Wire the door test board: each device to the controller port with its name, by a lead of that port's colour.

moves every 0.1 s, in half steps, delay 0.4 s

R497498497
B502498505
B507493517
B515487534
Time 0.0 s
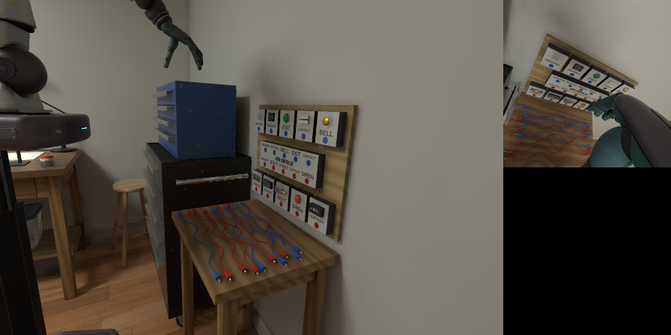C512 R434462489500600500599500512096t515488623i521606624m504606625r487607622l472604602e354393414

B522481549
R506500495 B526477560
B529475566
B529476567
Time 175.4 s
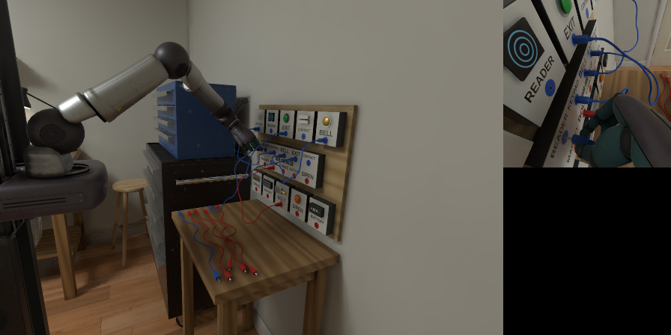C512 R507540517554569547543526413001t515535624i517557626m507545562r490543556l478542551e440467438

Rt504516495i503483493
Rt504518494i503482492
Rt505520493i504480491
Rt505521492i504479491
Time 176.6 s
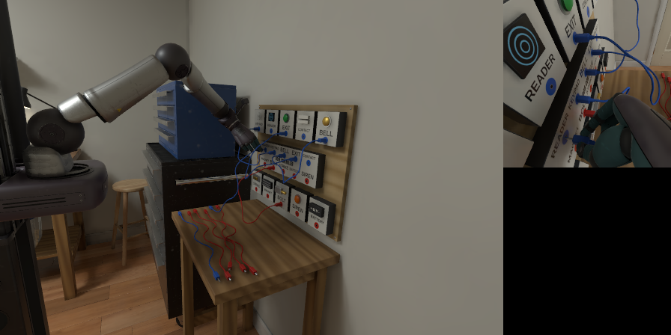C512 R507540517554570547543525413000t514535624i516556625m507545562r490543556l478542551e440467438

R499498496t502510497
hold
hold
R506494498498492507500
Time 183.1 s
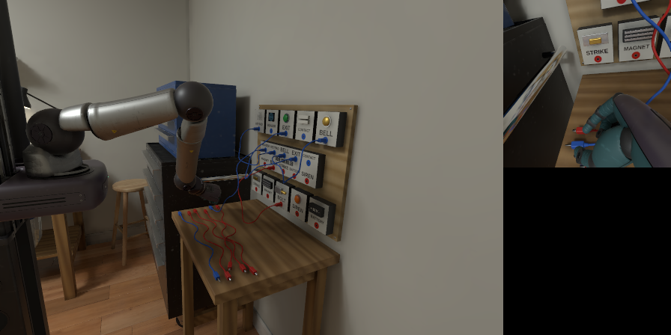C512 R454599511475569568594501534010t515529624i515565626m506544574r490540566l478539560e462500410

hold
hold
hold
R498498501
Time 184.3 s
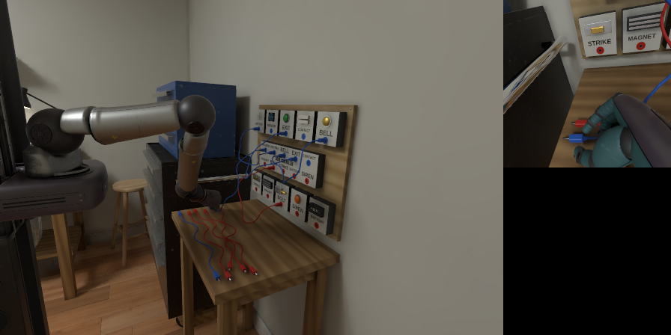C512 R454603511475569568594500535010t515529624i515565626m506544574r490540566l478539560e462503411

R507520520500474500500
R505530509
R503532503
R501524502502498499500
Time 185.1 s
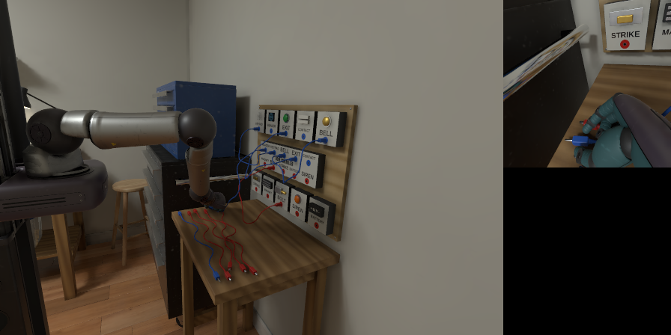C512 R455609517461570560584500554010t515529624i515565626m506544574r490540566l478539560e463512408

hold
hold
hold
hold
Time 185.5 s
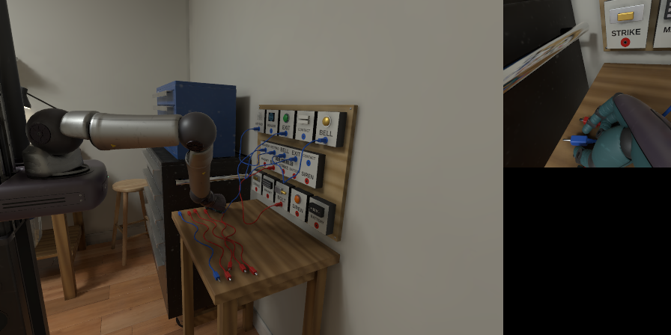C512 R456609517461570560584500554010t516529624i515565626m506544574r490540566l478539560e464514407

hold
R500500500500492500500t498500500
R501500502500484500500
R501500502500478500500
R501500502500476500500
R500500500500474500500t498501500l500501500
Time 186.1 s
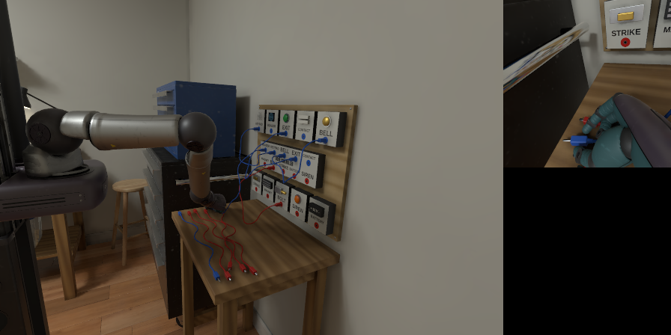C512 R456609517461570560583500555010t516529624i515565626m506544574r490540566l479539560e464514407

R500502500500476500500
R502502499500482500500
hold
Rt497499500
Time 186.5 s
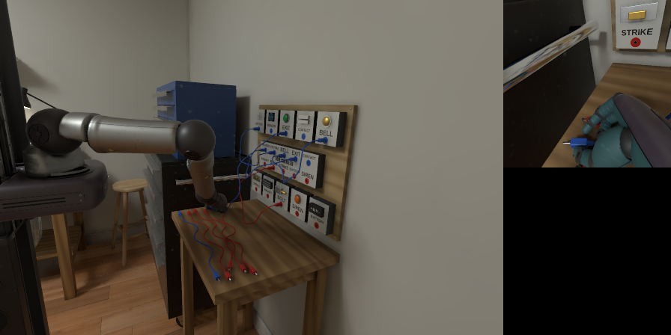C512 R455609517453570554576500565010t516529625i515565626m506544574r490540566l479539559e463520401

Rl500500501
Rt497499499
hold
Rl501499500
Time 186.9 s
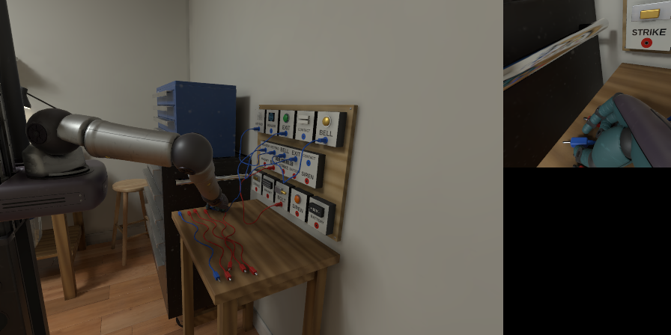C512 R456609517449570551571500571009t516530625i515565626m506544574r490540566l479540559e463526397

Rt499503500i501495500
hold
Ri500494500
Rt499504500i500494500l499500500
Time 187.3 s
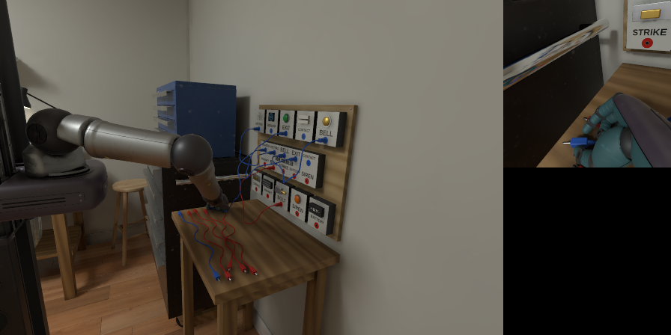C512 R456609517449570551571500571010t515529624i515564626m506544574r490540566l479539560e463527397

Rt499504500i500495500
Rt499504500i501494500
Rt499501500i500496499
Rt499507498i501491497m500500499r500500499l501501499
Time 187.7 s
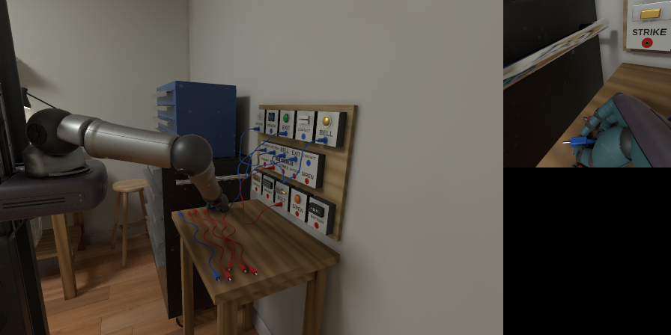C512 R456609517449570550570500571005t516531624i516559626m506544574r490540566l479539560e463527396

Rt500512497i502487496m500500497r500500497l501501497
hold
R496488498500502500500i502488496m500500497r500500497l501500497
R495468497500504500500m500500497r500500497l501500498
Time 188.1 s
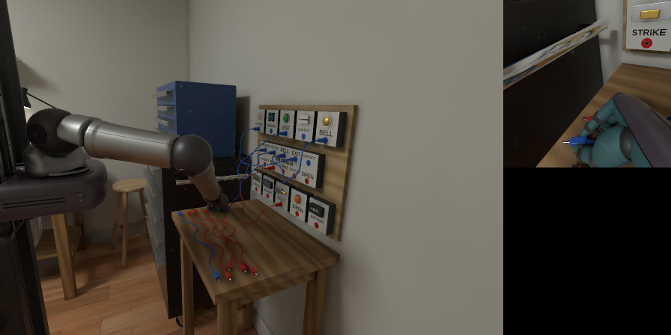C512 R456609517449570551571500571003t516532625i516556626m506544574r490540566l478539560e463527396

R491440492498512501500t500511497i502489496m500500497l501500498
R487414485496522501500t499508498i501492498m500500497r500500497l500500498
R483402477494532502500t500507498i501493498m500500497r500501498l500501498
R484400472493542504500m500500499
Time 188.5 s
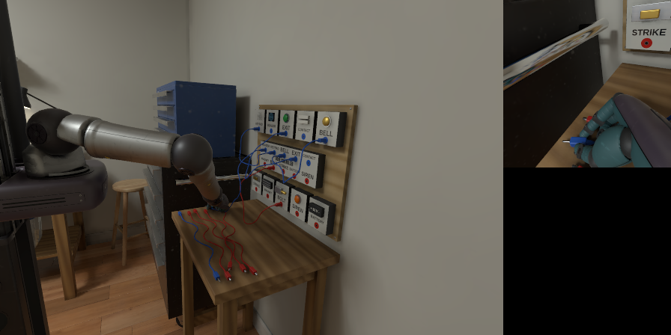C512 R456608517449570551571500570002t516533625i516555626m506544570r490540562l479539556e463524397

R487404466492548507500t500508498i501491497r500502499l500501500
R490408464492552507500t500510498i501490497
R494412463492552507500m500500499l500500499
R499416462492552507500t501512497i502489496m500500498r500501499
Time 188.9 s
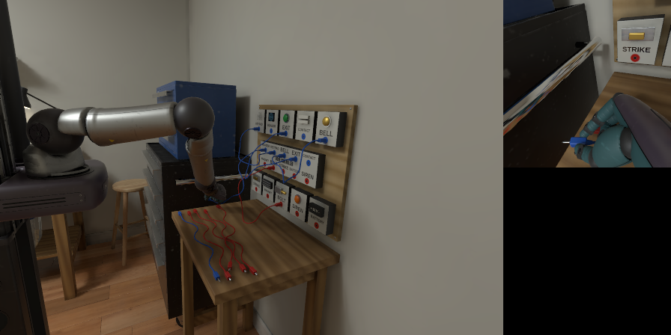C512 R454594515456570556581503559002t515532625i516555626m506544567r490540560l479540554e461497406

R504418465494550508500i502487495m500500497r500501498l500501498
R508420467494550508500t500513496
R511420470497550508500m500501498r499501498
R515420471497552508500i502488496l500500499
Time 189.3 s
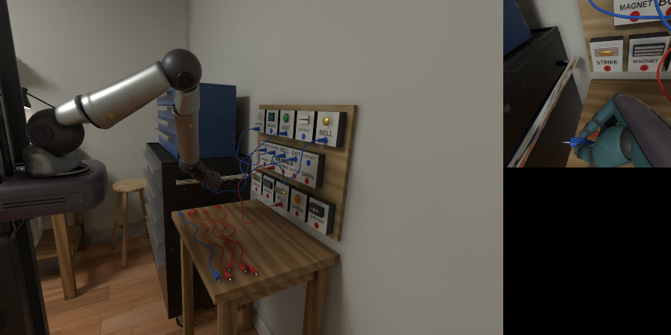C512 R453580509471571564594508533002t515532625i516555626m506544566r490542559l478541553e450471415

R519420473497552508500
R525420476498552510500
R527422479498550510500
R533422483499550511500
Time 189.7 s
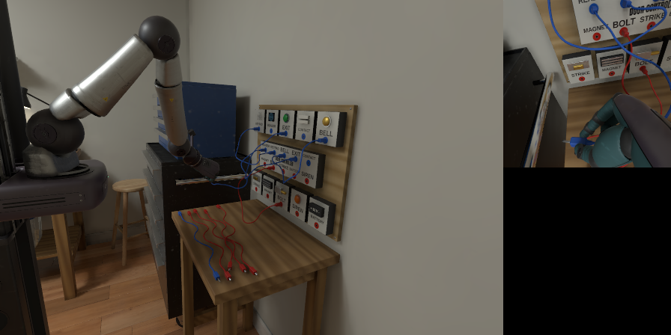C512 R456567504486572568599513506002t515533625i516555626m506545564r490543557l478542552e434453420

R538422486501550510500
R542422490501552510500
R546424492502552511500t501511497i502488496r500500499e455480494
R549428495502552511500t501510497i502489496
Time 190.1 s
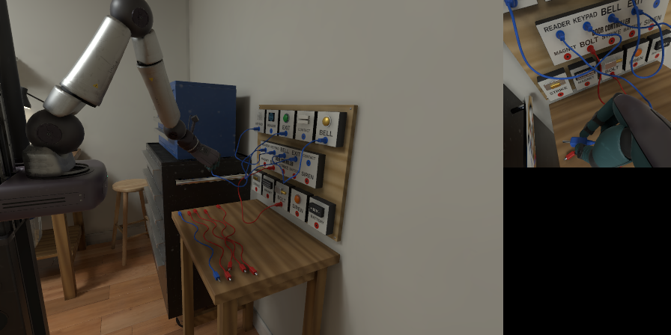C512 R461555501502573568596518477002t515533625i516555626m506545563r489543557l478542551e416441423

R554430496502550511500t501507498i501492498m500499501r500499501l501500501
R557432499503550510500m500499503r500499503l501499502
R561432503505550512500l501499503
R562432505506552510500m500500503r500499502
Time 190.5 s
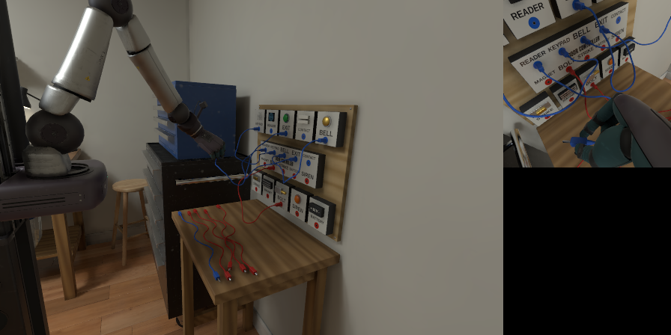C512 R468544500516573567586522455002t515533625i516555626m506545563r490543556l478541551e407437424

R567432508506552510500
R572434510507550508500
R577436513507550508500
R587440518507548508500
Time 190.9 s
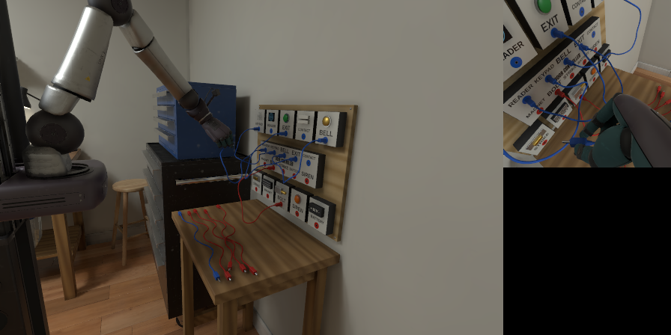C512 R480531500532573561566529431002t515532625i516554626m506544566r490542559l479540554e408437423

R589450524507542505500
R587464528505532503500
R576478527504522502500t500509498i501491497
R562490523t501510498
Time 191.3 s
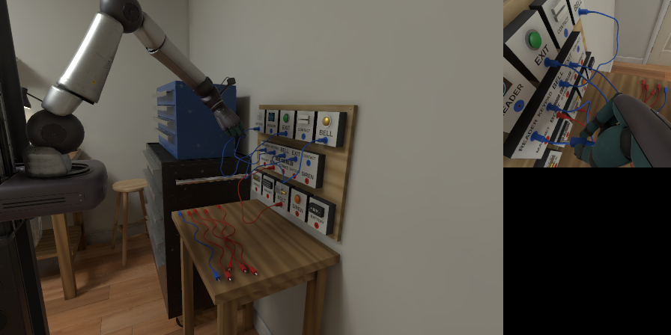C512 R491522502543573554546534418002t515532625i516554626m506544567r490541559l479540554e412440426

R543496516t501511497i502490496m500500499r500501499l500500499
R525498508t500509498i501493498
Rt500508498
Rm500500501r500499501l501500501
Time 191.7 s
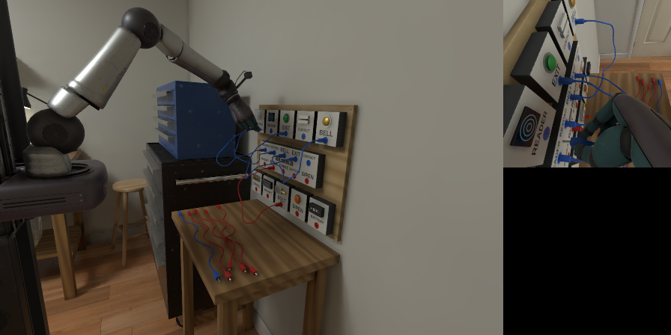C512 R506516507550573547529537412002t515532625i516554626m506544567r490541559l479540554e422449435

Rt500507498
hold
hold
hold
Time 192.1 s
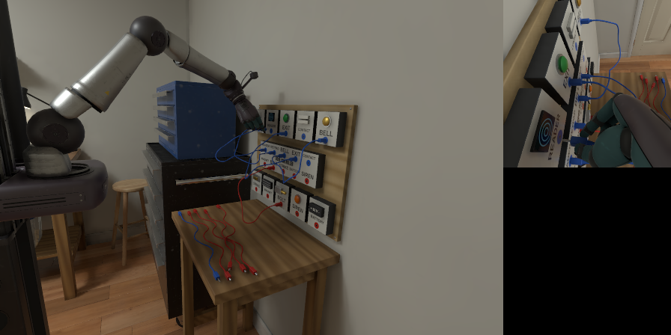C512 R509516508551572547529537412002t515533625i516555627m507544566r490542559l478540553e424451437

hold
R499498496
hold
hold
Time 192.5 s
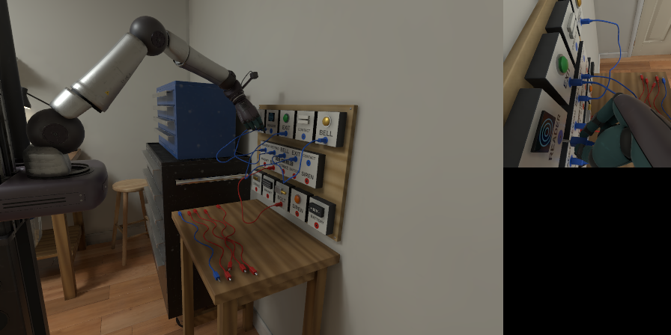C512 R509516508551572547529537412002t515532625i516555627m506544567r490541560l479540554e424451437

hold
R503500492503500497500
R507500489503498495500
R509502489503498495500
R509504495
R508508501
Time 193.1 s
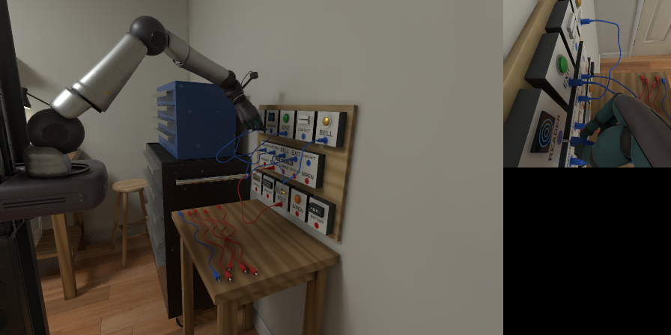C512 R509516508551572547529537412002t515532625i516555627m506544567r490541560l479540554e424451437

R508510501
R508506503
R508500501
R506498500
